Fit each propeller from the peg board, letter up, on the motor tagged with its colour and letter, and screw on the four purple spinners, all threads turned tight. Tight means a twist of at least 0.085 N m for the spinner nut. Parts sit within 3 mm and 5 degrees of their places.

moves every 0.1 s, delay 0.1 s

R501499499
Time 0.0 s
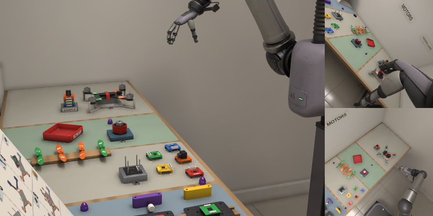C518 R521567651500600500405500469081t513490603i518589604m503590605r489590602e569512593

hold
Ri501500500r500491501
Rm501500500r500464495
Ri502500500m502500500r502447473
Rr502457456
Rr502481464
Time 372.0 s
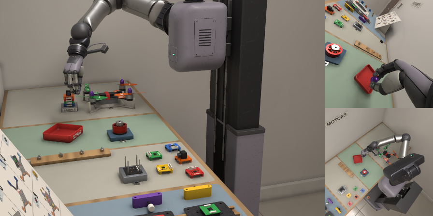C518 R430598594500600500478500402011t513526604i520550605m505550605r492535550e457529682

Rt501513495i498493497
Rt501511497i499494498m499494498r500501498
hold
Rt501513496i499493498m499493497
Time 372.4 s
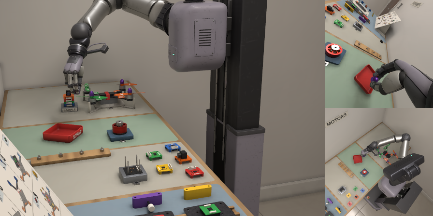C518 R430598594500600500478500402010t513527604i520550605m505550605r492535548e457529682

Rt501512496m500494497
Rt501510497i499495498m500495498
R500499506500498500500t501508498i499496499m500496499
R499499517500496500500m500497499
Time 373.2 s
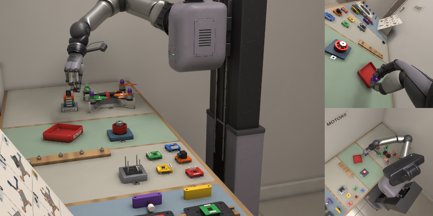C518 R429598603500600500486500401011t513526604i520550605m505550606r492536547e462533689

R495499567500466500500t500503499i500498499m501499499r500499502
R495499567500463500500i499499499r500499503
R495498566500462500500i499499500r500499503
R495498565500461500500t500506498i499498499m500497499
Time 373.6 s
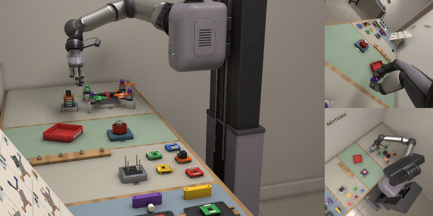C518 R427599624500600501519501402012t513526605i520550605m505551605r492535550e470540697

R495499565500460500500t501510497i499495499m499495498r500500499
R495499565500460500500t501512497i499494498m499494498r500500498
R494499565500460500500t501514496i499493498m499493497
R494499566501461499500r500500498
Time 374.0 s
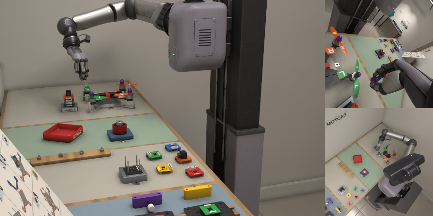C518 R426599644500600500558500418011t513527604i520550605m505550605r492535550e472541698

R494502567501463499500t501512497m500494498
R494508567501466500500t500509497i499495498m501495498r500501498
R495518560501470500500t500507498i499496499m501496499
R496529547501476500500t500505498i499497499m500497499e490507494
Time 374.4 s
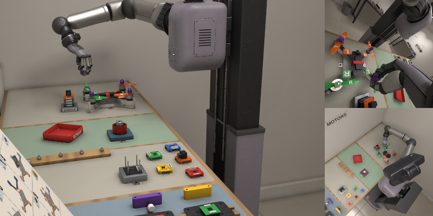C518 R424599665500600499585500448010t513527604i520550605m505550605r492535548e470540697

R497533532502482500500t500504499i499498499m500498499r500500501
R498529517t500503499r500500502
R499520507t500505499r500499502
Rt501509498i500496499m500496498
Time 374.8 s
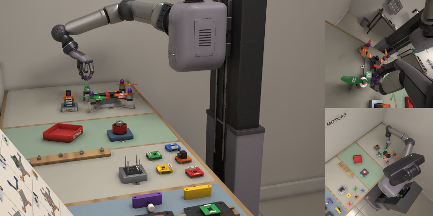C518 R423609678500600499595499467012t512526604i520550605m505550606r492536548e468542695

R501505500t501512497i500495499m499495498r500500499
hold
Rt501510497
Rt500507498i499496499m500496499r500501499
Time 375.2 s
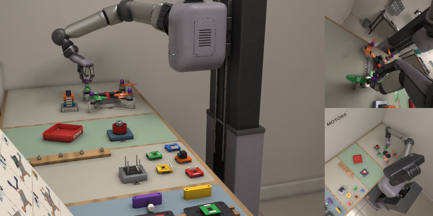C518 R423612679500600500595500469011t513527604i521550605m505550605r492535548e467543695

Rt500505499i499497499m500497499
Rt500504499r500500501
Rt500503499i499498499m500498499r500499502
Rt500502499r500499503
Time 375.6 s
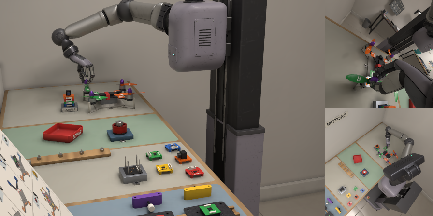C518 R423612678500600500595500469011t512526605i520550605m505550606r492536548e467543695

Rr500499503
Rt501505499
Rt501510497i499497499m500497498
Rt501514496i499494498m500494497r500501498
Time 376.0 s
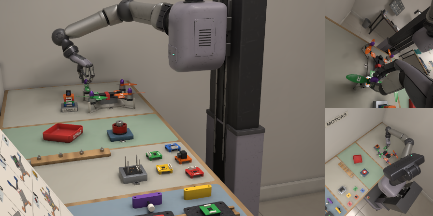C518 R423612678500600500595500469012t512525604i520550605m505550606r492535551e467543695

Rr500500498e498496498
Rt501514496i499493498m500493498r500500498
Rr500501498e496490496
Rt501512496r500501498
